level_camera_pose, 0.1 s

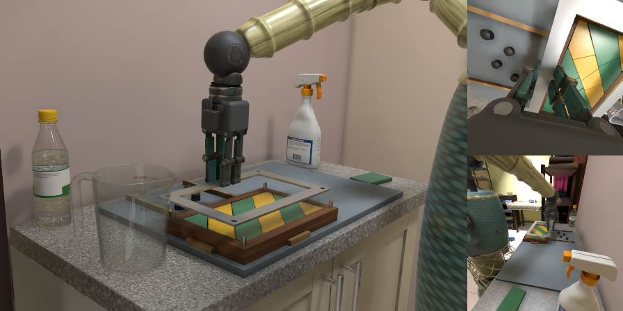R -13 248 903, -1 100 0, 74 0 -67, 25. Camera 339, 1 23 97, 100 -3 0
R497562476499600500574500433025

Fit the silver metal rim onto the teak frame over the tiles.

R500563473500600499574499433015
